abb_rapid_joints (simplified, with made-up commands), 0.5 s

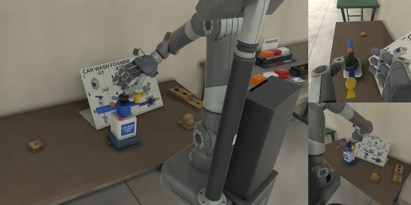R joints 23 4 -3 121 31 82 -52, 518 13 269, 32 69 -65, 91 -42 0, 62, tips 0 -44 176, 30 42 178, 0 42 178, -30 41 178. Torso joints 630. Base. Camera -362 815 911, 56 -64 -52, -73 -69 6
MoveAbsJ [23.0,3.7,-2.9,120.9,31.4,82.1,-51.7], v10, fine, tool0;
g_MoveTo 62.4;
Set_thumb [0.0,-43.8,175.8];
Set_index [30.3,42.2,178.1];
Set_middle [0.0,41.9,178.2];
Set_ring [-30.3,41.5,177.8];
Set_torso [629.5];
Set_base [0.0,0.0,0.0];

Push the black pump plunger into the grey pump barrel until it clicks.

MoveAbsJ [23.1,7.4,-3.0,120.4,33.3,80.1,-54.0], v50, fine, tool0;
g_MoveTo 62.8;
Set_thumb [0.0,-44.0,175.6];
Set_index [30.3,41.8,178.0];
Set_middle [0.0,42.0,178.1];
Set_ring [-30.3,41.1,177.7];
